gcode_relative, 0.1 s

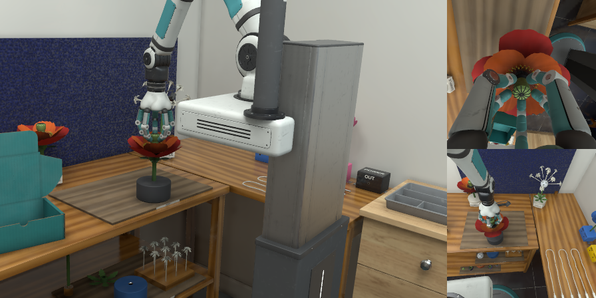R 510 -92 225, 0 0 -100, -69 72 0, 39, tips 0 -28 147, 26 -8 146, 16 22 147, -16 22 147, -26 -8 146. Camera -601 1117 641, 55 -79 -26, -81 -58 6

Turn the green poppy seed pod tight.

G91 G1 X0.0 Y0.0 Z0.0 A0.0 B0.1 C6.5 S24.1
M100 (thumb) 0.0 3.4 0.0
M100 (index) -3.6 1.1 0.0
M100 (middle) -2.1 -3.2 0.0
M100 (ring) 2.2 -2.7 0.0
M100 (little) 3.6 1.1 0.0
